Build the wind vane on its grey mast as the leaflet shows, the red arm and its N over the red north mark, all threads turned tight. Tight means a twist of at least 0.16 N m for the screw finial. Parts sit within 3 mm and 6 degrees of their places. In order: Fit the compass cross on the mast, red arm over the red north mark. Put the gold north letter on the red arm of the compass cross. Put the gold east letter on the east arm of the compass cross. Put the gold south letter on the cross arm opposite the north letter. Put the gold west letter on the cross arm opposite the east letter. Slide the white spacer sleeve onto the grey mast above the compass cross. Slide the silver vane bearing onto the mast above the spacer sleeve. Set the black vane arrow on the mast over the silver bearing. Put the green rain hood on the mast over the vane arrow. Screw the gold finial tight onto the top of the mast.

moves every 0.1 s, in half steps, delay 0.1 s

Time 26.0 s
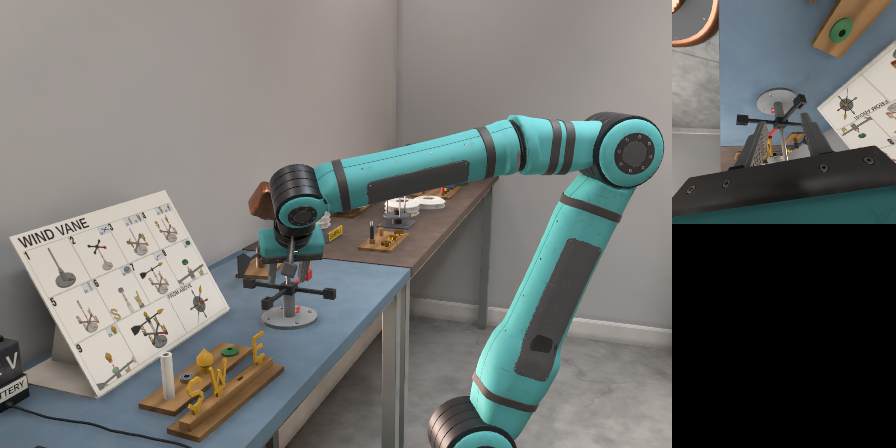C514 R475602544488581557402499481046

R455514357484572498500
R455514357484572498500
R460522373484566501500
R471534400487556501500
R485540442490538500500
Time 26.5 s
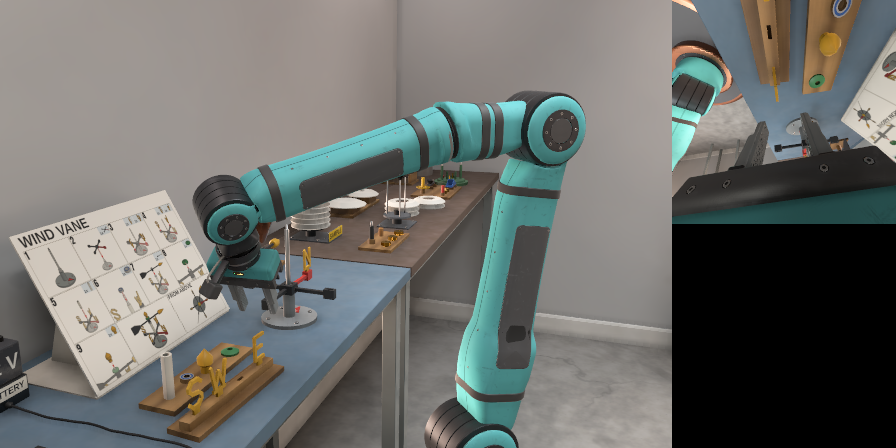C514 R465606516514587548405499531046

R498540479493522500500
R506528499
hold
hold
hold
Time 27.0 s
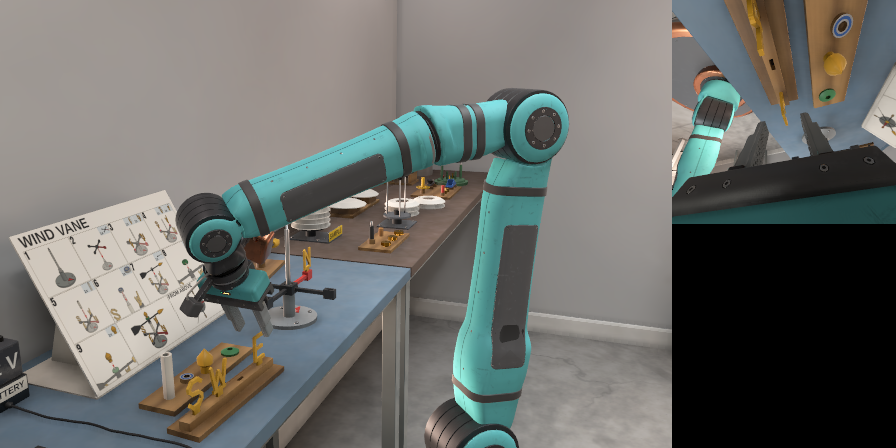C514 R464612511520588543410500543046

hold
hold
R502498501
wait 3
R504510508
R507524515
R509534519
R510536517
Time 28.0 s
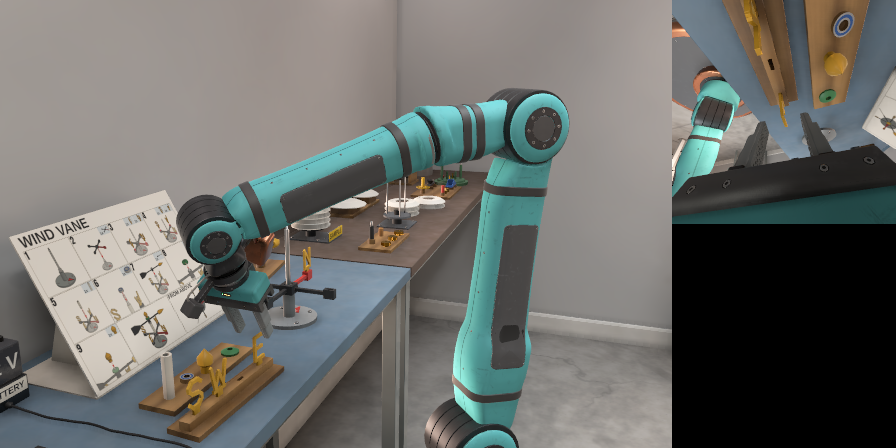C514 R464614512521588542410500543046

R510530514
R508522513
R506512509
hold
hold
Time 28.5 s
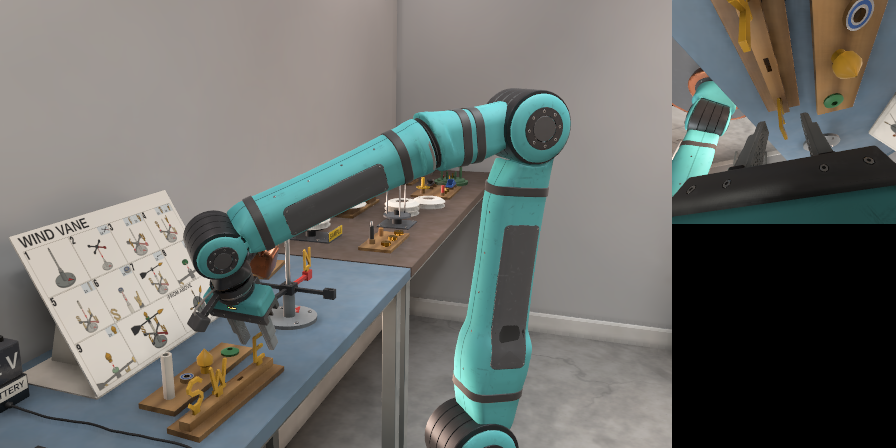C514 R466620515521588542410500543046

hold
R503498500500500500460
R503498500500500500460
R503498500500500500467
hold
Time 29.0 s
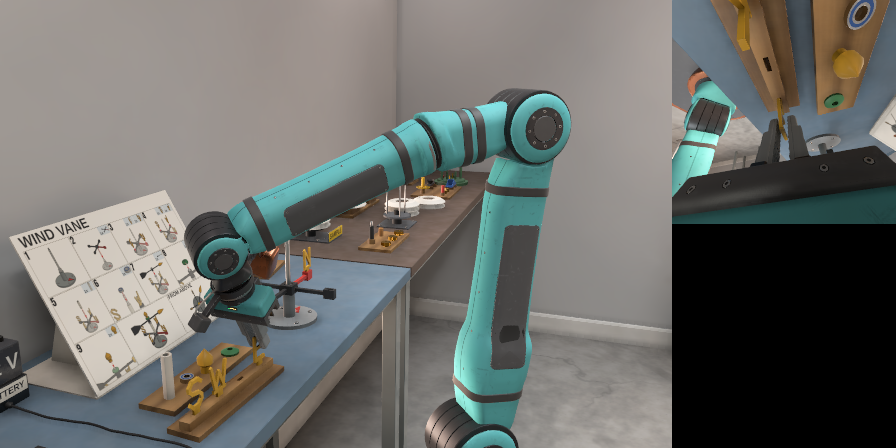C514 R466621515521588542410500543004

R502494501
R502476501
R503452502500498500500
R510430514500488500500
R518422533500472500500
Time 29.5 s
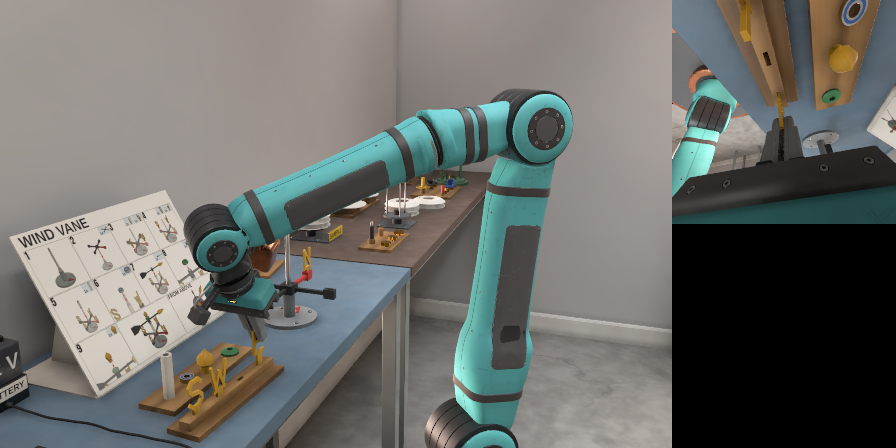C514 R466616516520588542410500543004

R534432566500448503500
R549448594500426503500
R559462613500410503500
R561470617502404501500
R555474608502410501500
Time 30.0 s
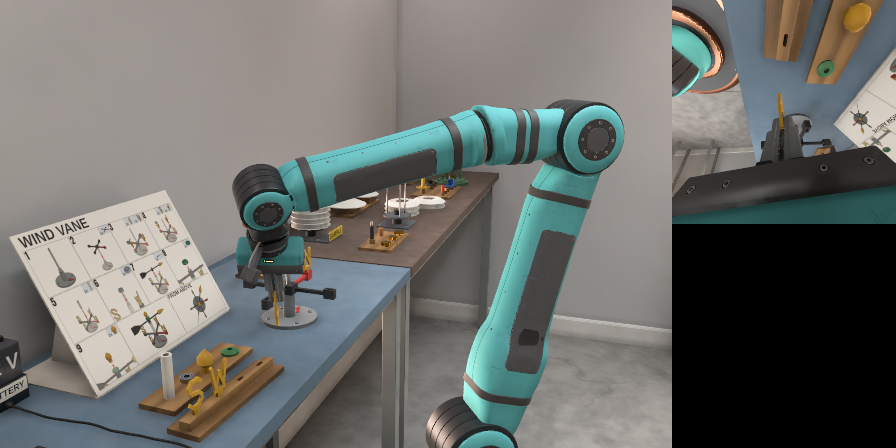C514 R474604532500589546400500498004

R550476595503418502500
R543480580502430501500
R540482571502438501500
R535484564502444501500
R533484558500450503500
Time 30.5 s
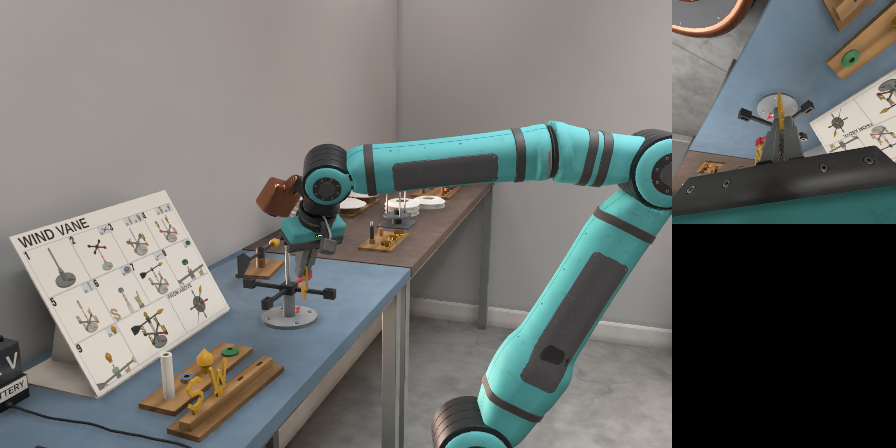C514 R484600551475589539416500445004

R529486553500454503500
R527488549502456501500
R528488547502458501500
R526488546502458501500
R526492546500460500500
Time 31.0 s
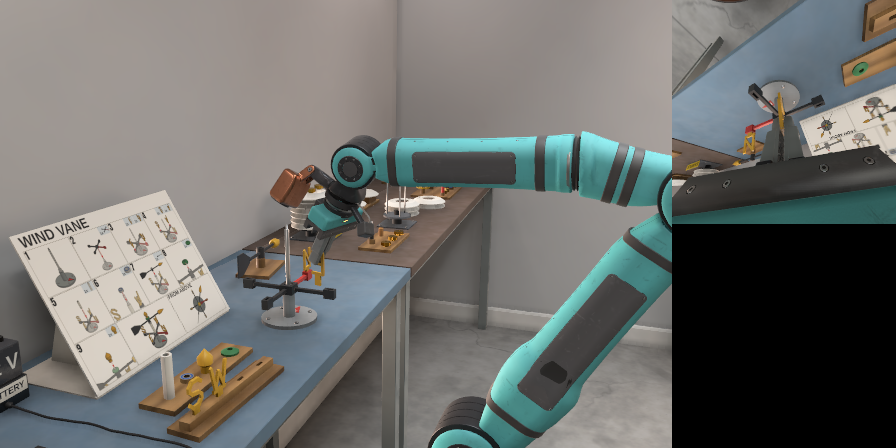C514 R490597562463589528439499420004

R526502546501460498500
R524514542501464498500
R517526527502476501500
R508528513
R502520504
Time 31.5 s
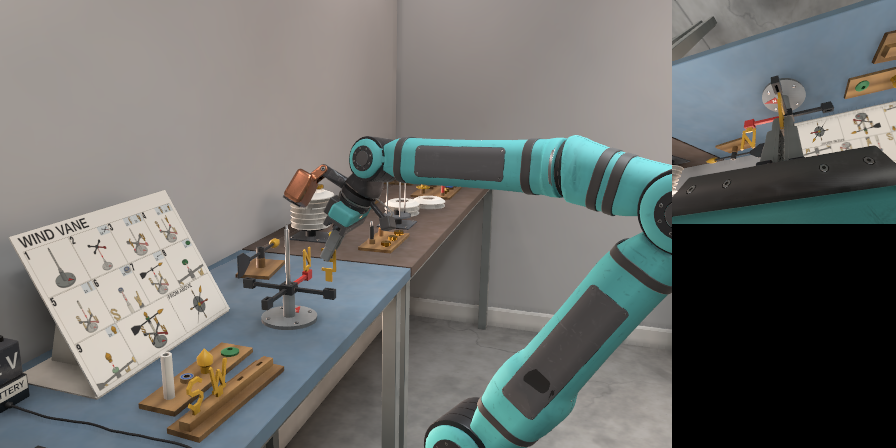C514 R494599570457588518461499408004

hold
hold
hold
hold
hold
hold
R500500500
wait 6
R500508503501498498500
R500516503
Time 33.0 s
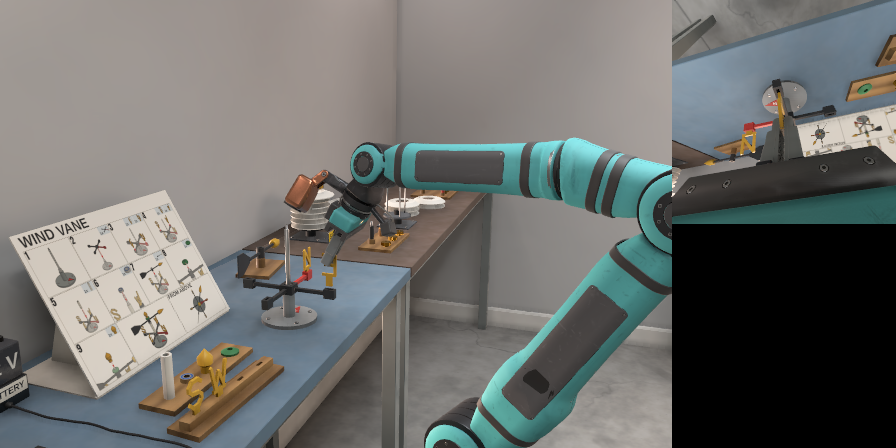C514 R494601571456588518461500408004

R502522501
R500524500
R500522500
R500520500
R500514500
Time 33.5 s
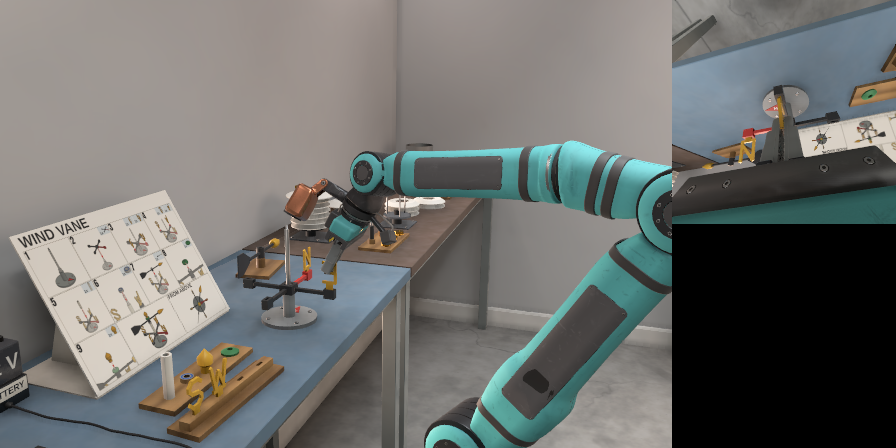C514 R494606571457588518462500407004

hold
hold
hold
hold
R500500500500500500540
R500500500500500500540
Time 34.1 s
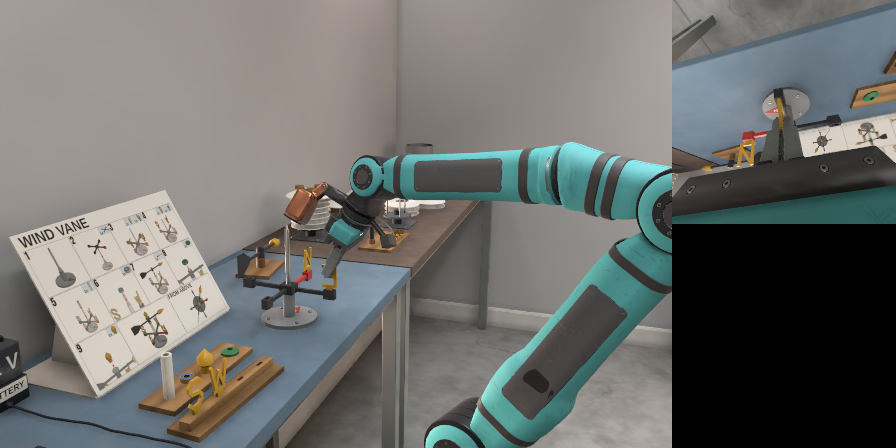C514 R494608571457588518462500407004

R502498501500500500540
R502498501500500500519
hold
hold
R503492500
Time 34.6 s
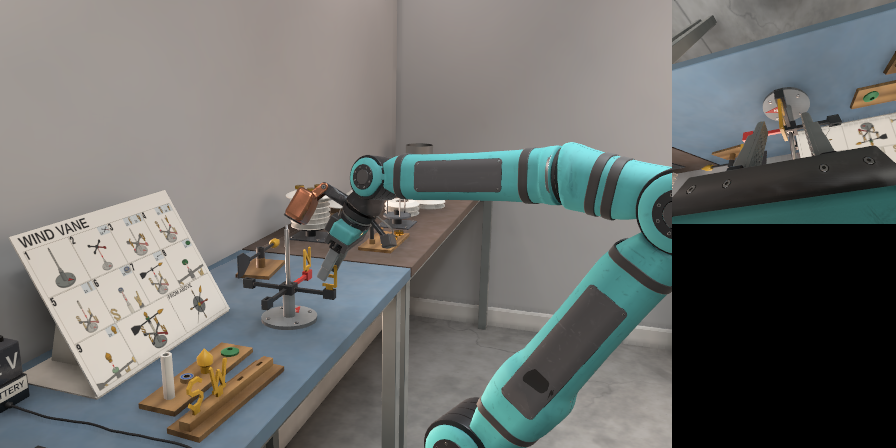C514 R494607571457588518462500407048

R512474494
R522450486
R530426468500500503500
R528420451
R510444438502500504500
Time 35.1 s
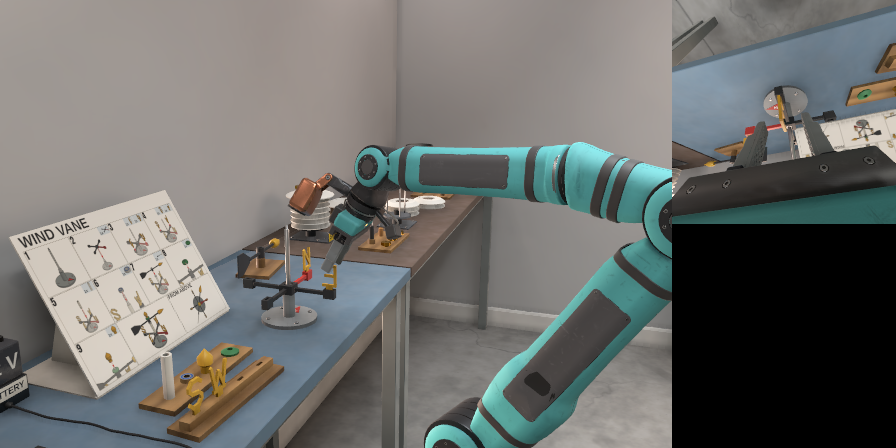C514 R497601569457588518462500407048

R490476434502502504500
R478498435501502506500
R472504436
R471506435501500506500
R471508435501500506500
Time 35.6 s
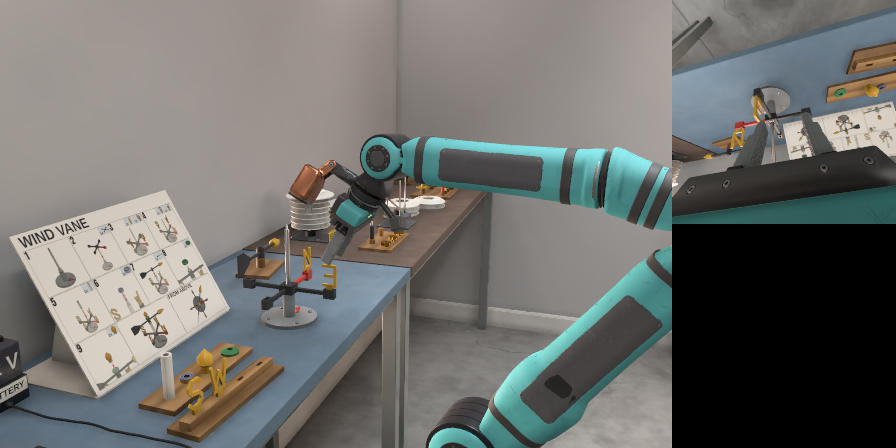C514 R497594557454587520461501408048

R471510435501500506500
R471510435501500506500
R469510433501500506500
R469508433501500506500
R469508433501500506500
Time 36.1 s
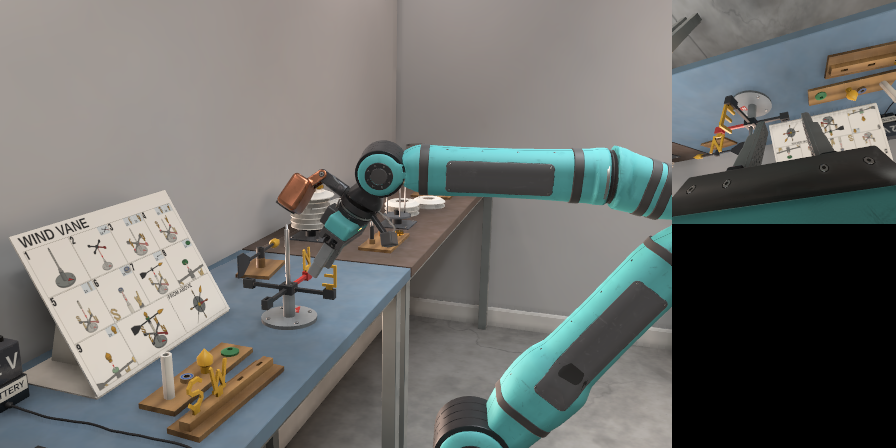C514 R491596541451585522460501408048

R468510431
R468510428501500506500
R466512427501500506500
R464512423501500506500
R462512416501500506500
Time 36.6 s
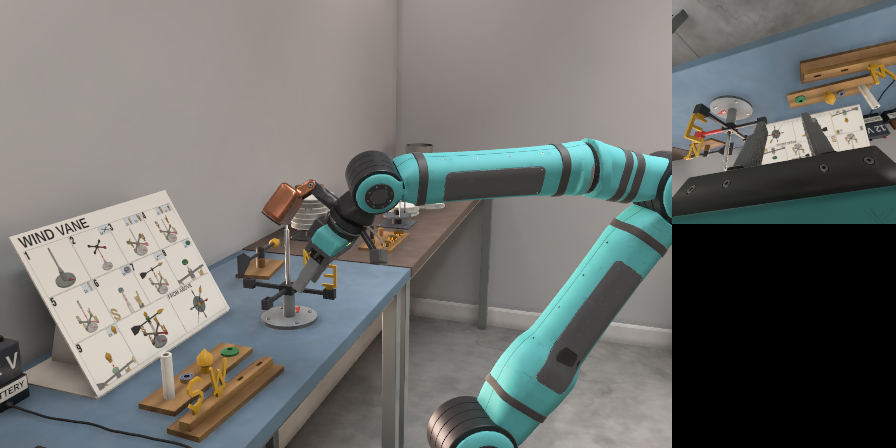C514 R485598528448583523460500408048

R459512409501500506500
R456514400503502507500
R451516389503502507500
R446516376504502508500
R442518368504500508500
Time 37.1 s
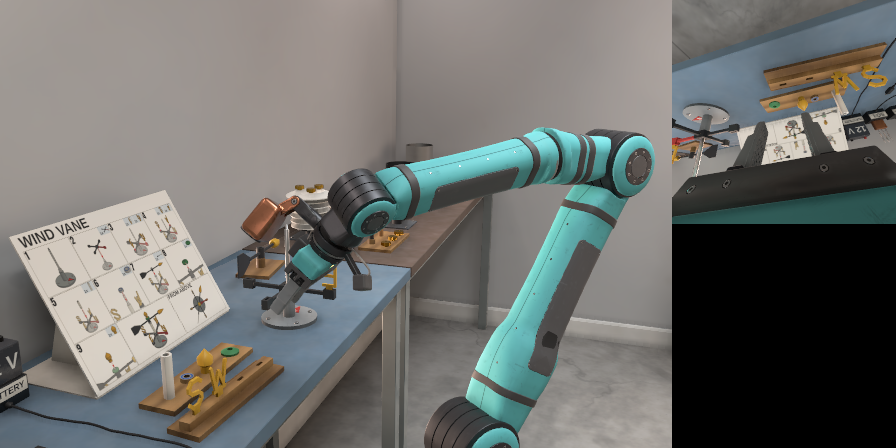C514 R477600510445580525459500409048

R440518361503500510500
R439520358503502510500
R439522365503502510500
R440530388504502508500
R443536422
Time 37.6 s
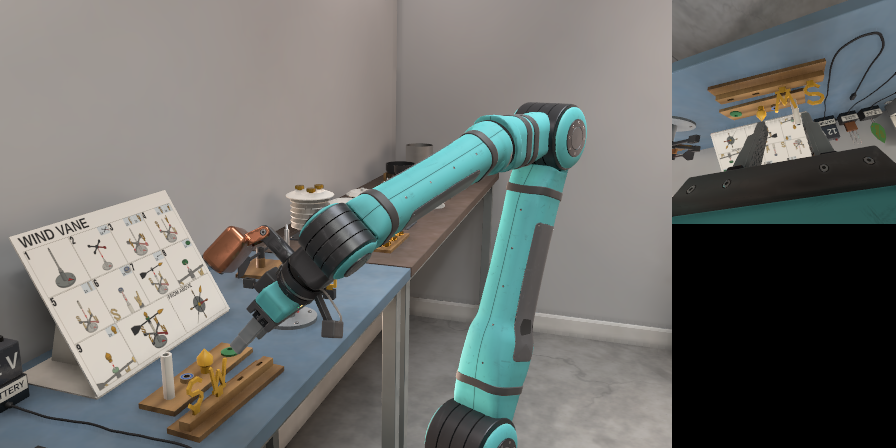C514 R464605479440574528457500410048

R455534460
R468528490
hold
R497506505
hold
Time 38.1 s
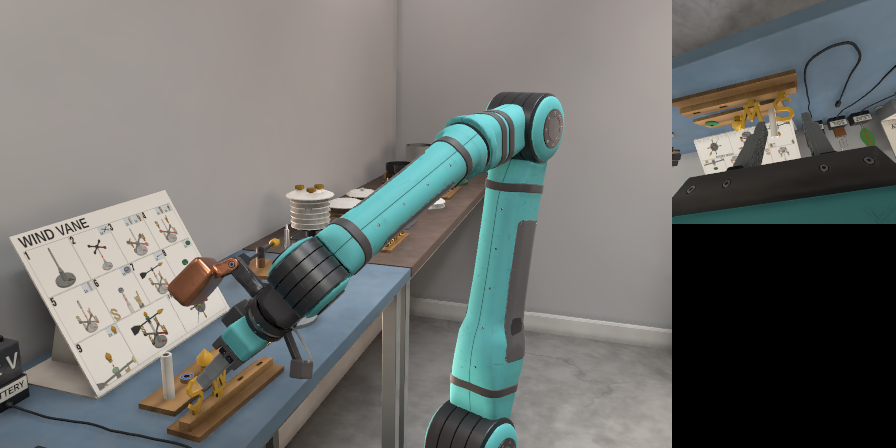C514 R454612469438573530457500410048

hold
hold
hold
hold
hold
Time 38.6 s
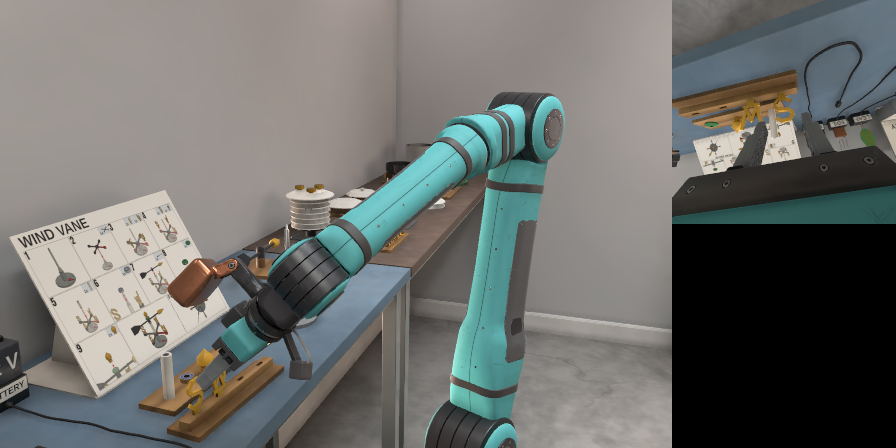C514 R454612469438573529457500410048

R504498501
hold
hold
hold
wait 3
R488514506500500503500
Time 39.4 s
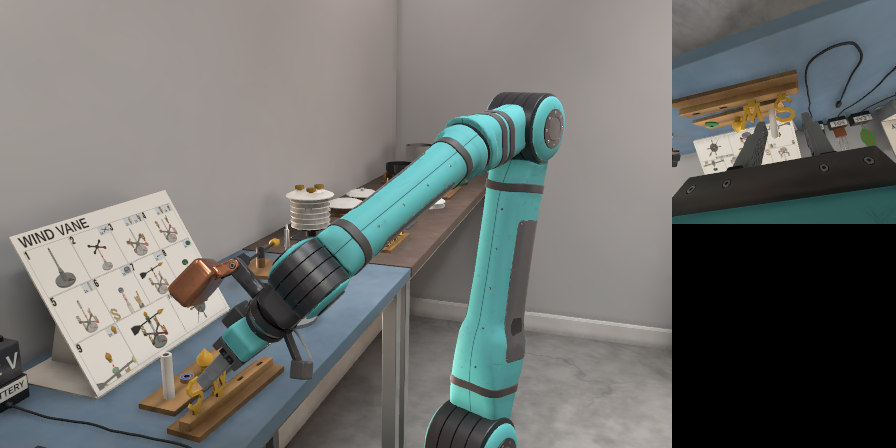C514 R454612469438573529457500410048

R473530513
R459546520
R458548521
R463542520
R472534515
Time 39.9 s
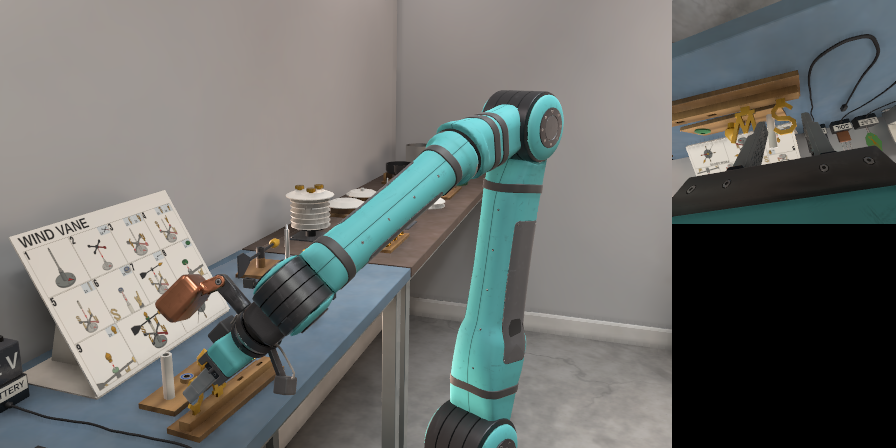C514 R448620472438572530457500410048

R484518508
hold
hold
hold
R502498501500500500460
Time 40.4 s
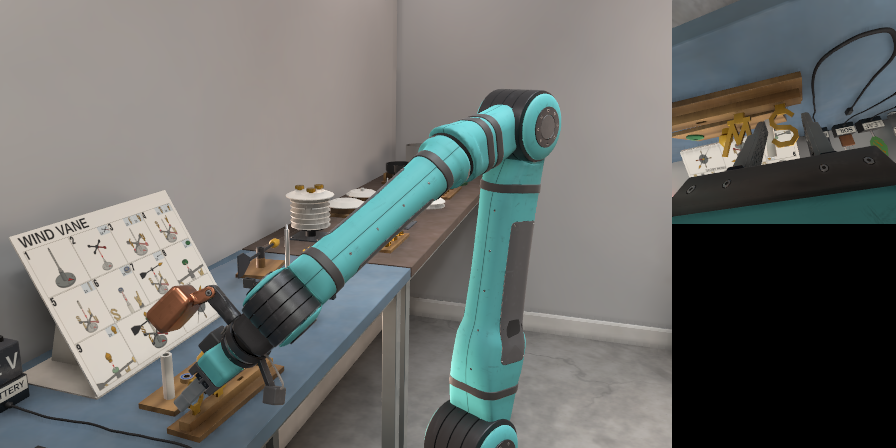C514 R445623474437572530457500410048

R502498501500500500460
R502498501500500500464
hold
R503494500
R503476500
R503452502
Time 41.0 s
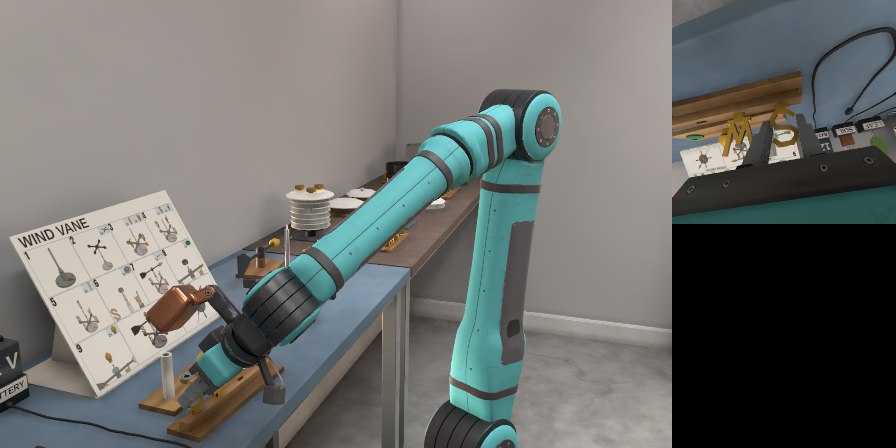C514 R445623474437572530457500410034

R502430518
R498422540
R493434579500498500500
R490454613
R489468639500498503500
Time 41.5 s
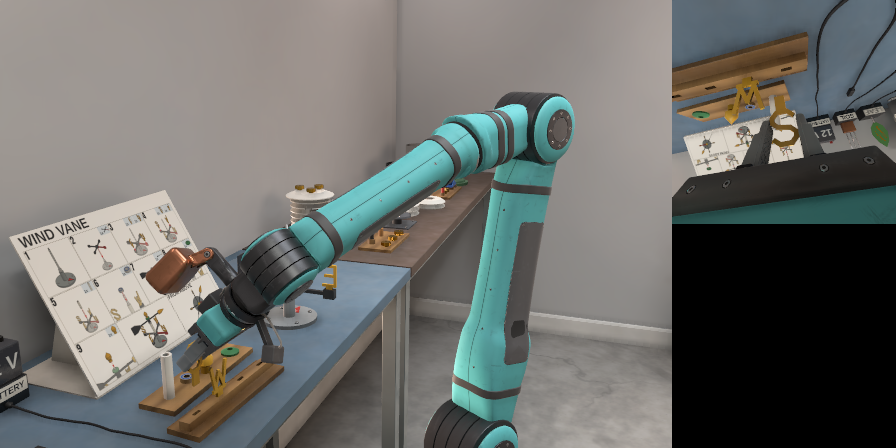C514 R443610482438573529458500409034

R492474649500498503500
R499476652
R511476650502498501500
R524476645502498501500
R536476642
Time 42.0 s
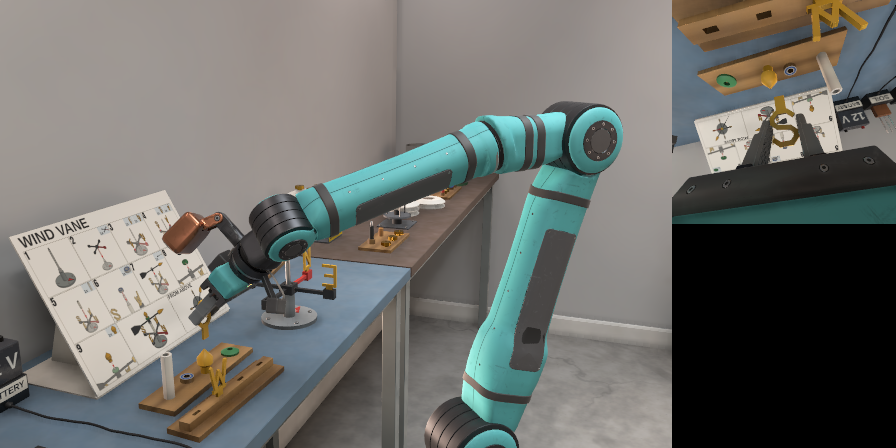C514 R442605513437572527459499409034

R549476634502498501500
R559478628
R564478617
R565480608502500501500
R564484600
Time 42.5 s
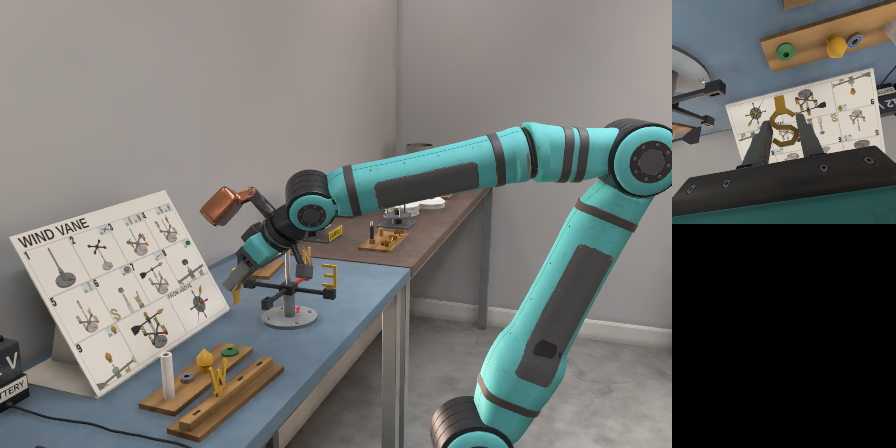C514 R453600541436572526461499408034

R560496592503498500500
R552510579
R536524553
R517530527
R506524509
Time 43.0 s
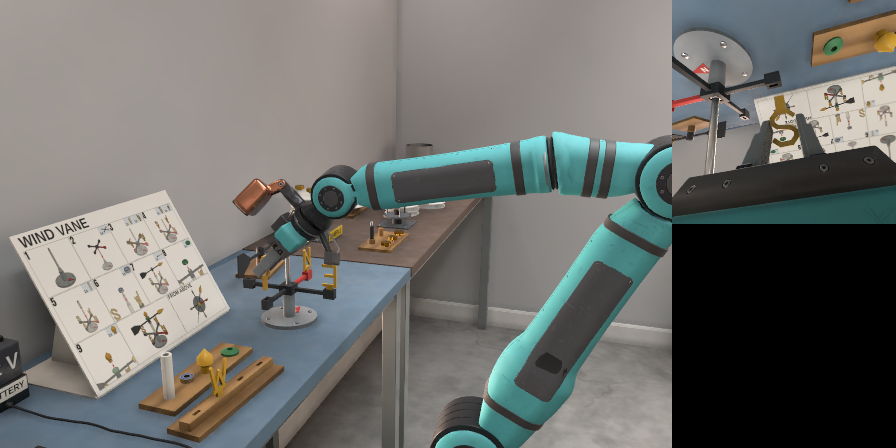C514 R463601557435572526462500407034

hold
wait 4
R498500499
hold
hold
hold
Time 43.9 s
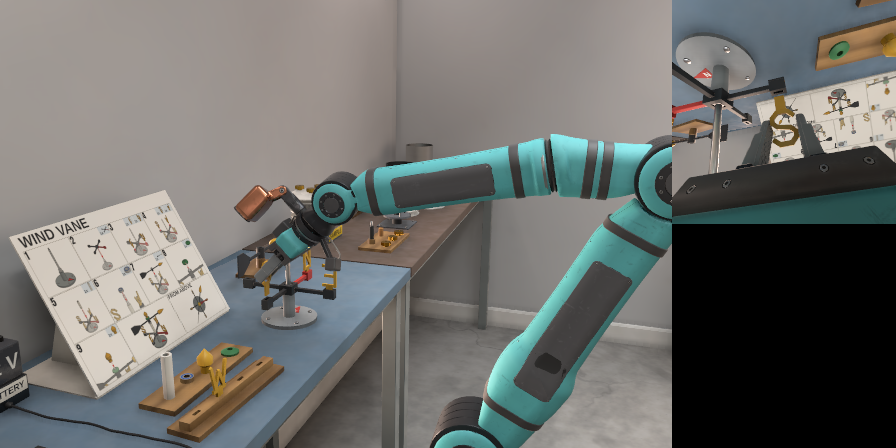C514 R463604558436572527462500408034

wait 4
R501508498
R501516498498500499500
R501522498
R500524500
R500522500
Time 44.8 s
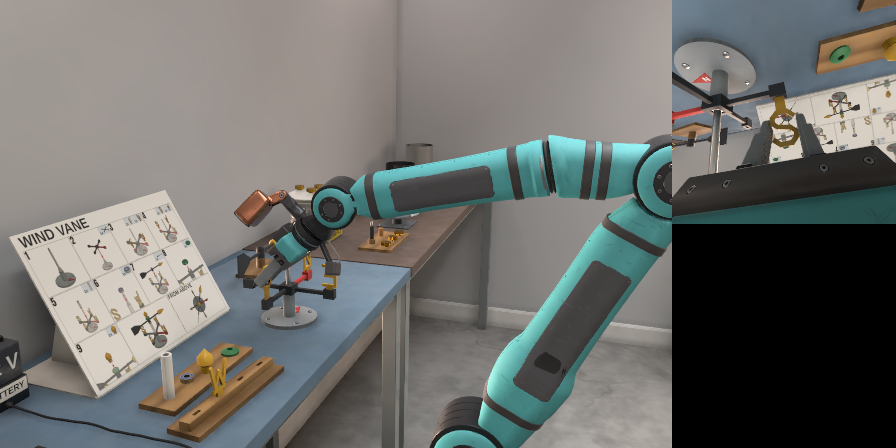C514 R463607558436572526462500408034

R500520500
R500514500
hold
hold
hold
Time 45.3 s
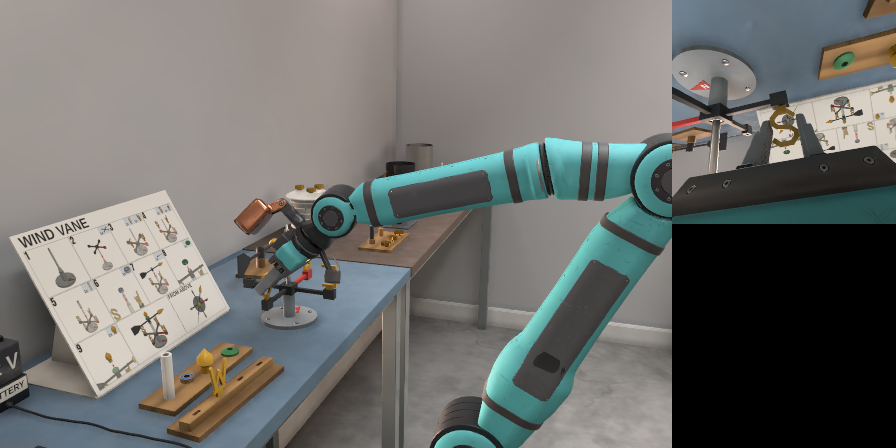C514 R463610558436572526462500408034

R501498498
R501498498500500500514
hold
hold
hold
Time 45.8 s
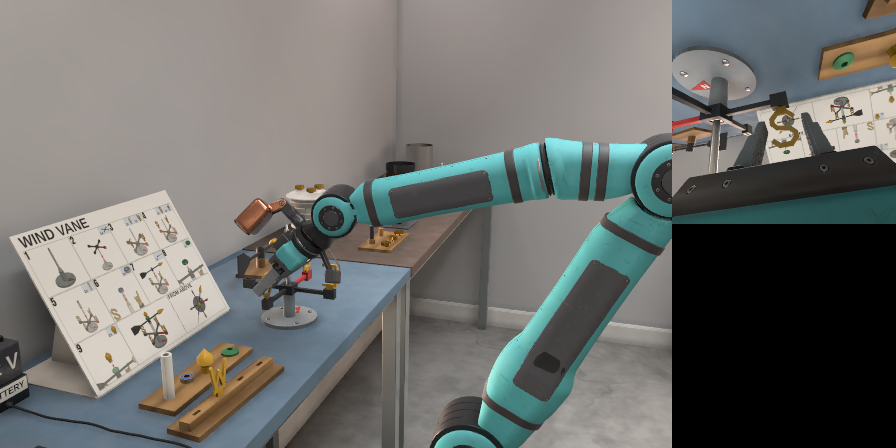C514 R463610558436572526462500408048

R504494498
R517478493
R534460483
R551440470500506497500
R552438458496512495500
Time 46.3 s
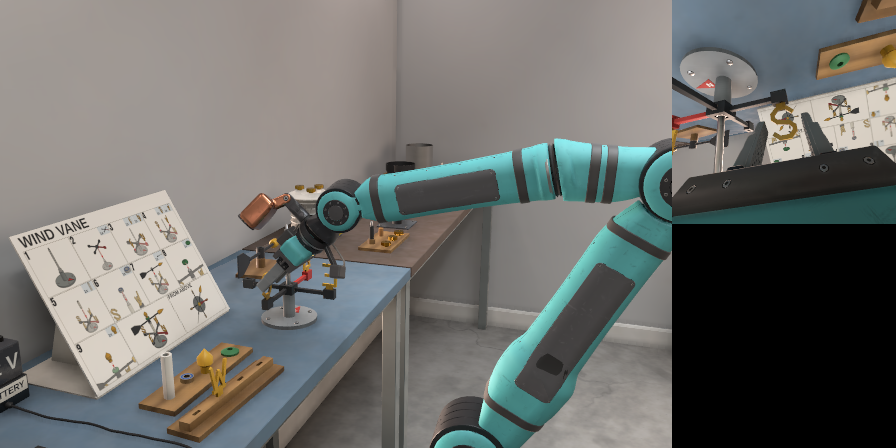C514 R467606556436572526462500408048

R535454451494524491500
R513476450492530487500
R494494447490538483500
R483502441488544482500
R479508433486550482500
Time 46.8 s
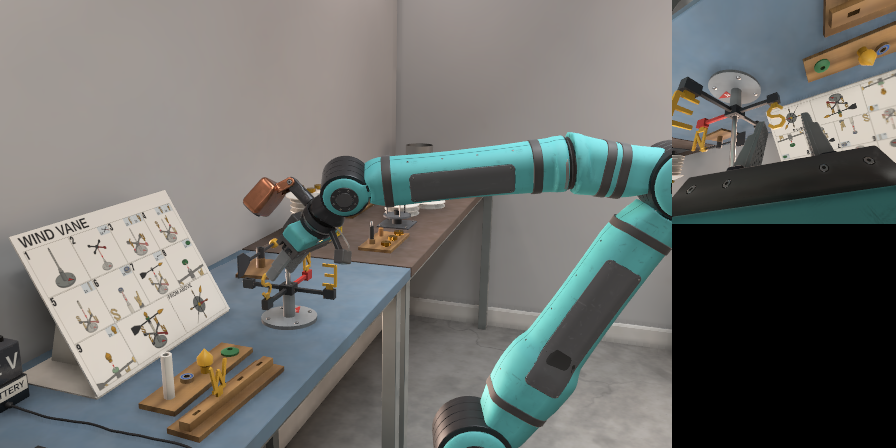C514 R472599546448579534444499417048

R474510420482560480500
R469514402475570477500
R464516386467580477500
R459518375462586480500
R460518370460588484500
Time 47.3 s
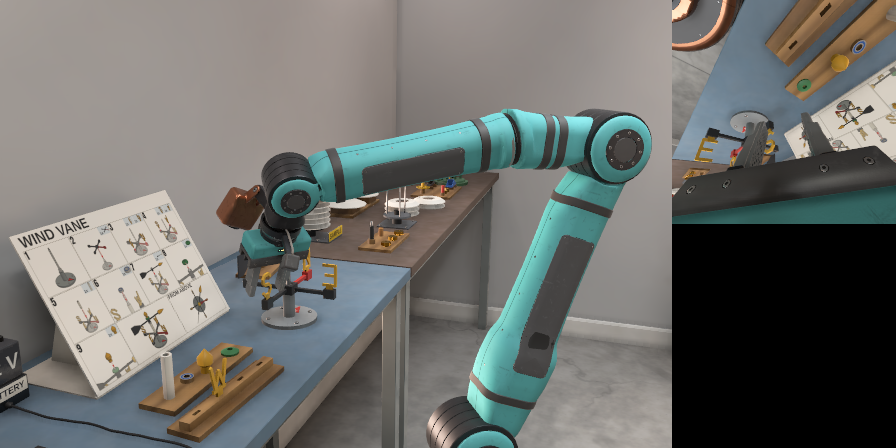C514 R467601530475589538415499447048

R458516367459588488500
R458516367457588494500
R453514366458588500500
R456522375460580504500
R461534393465568507500
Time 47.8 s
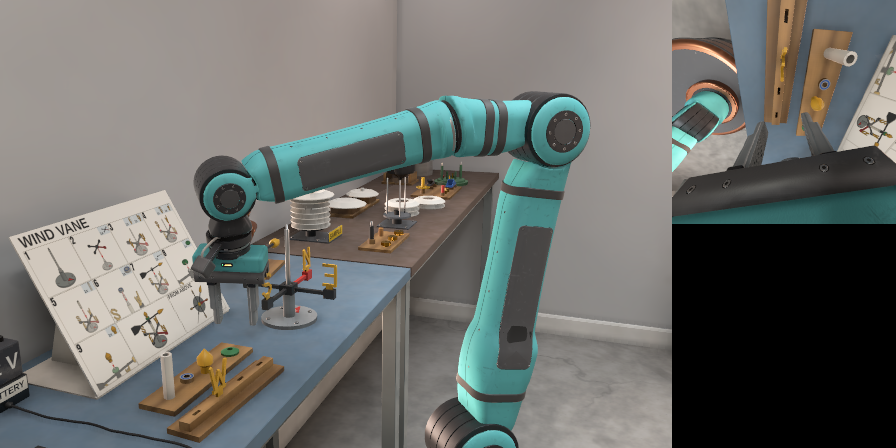C514 R457605499501599515401498516048

R471544423474550506500
R484544457484528506500
R493534483
hold
R500506500
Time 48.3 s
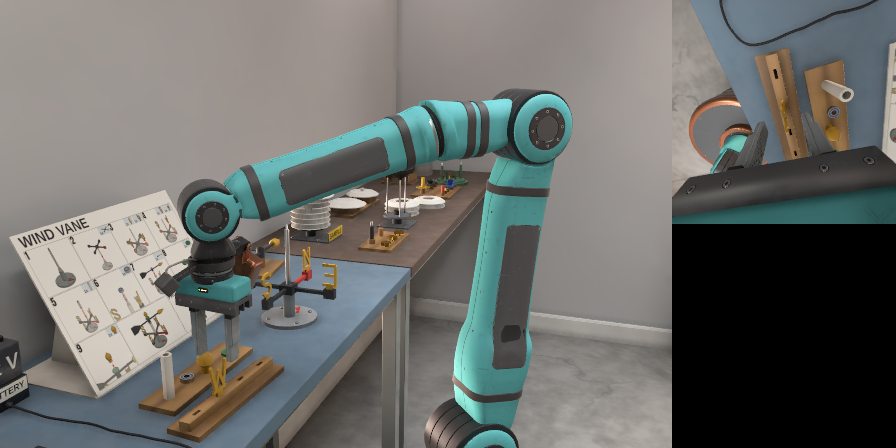C514 R452613487500600501410499543048

hold
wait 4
R504498501
hold
hold
hold
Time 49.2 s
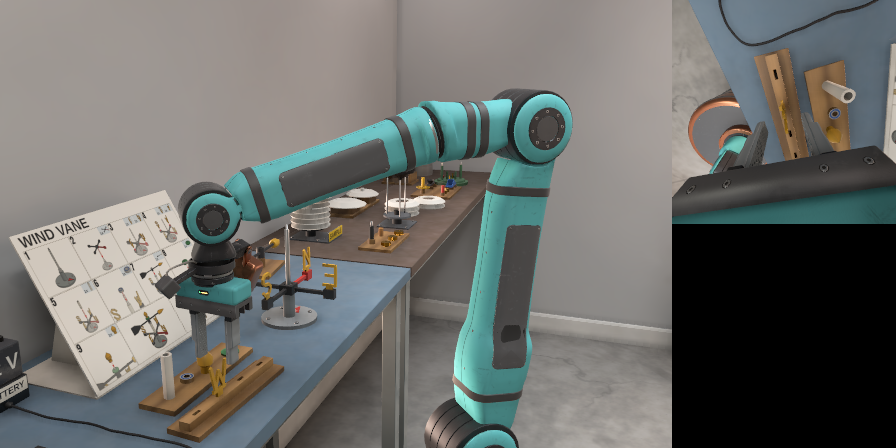C514 R453614487499600500410499543048

R502496501
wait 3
R502514501
R502530501
R503542502
R504542501
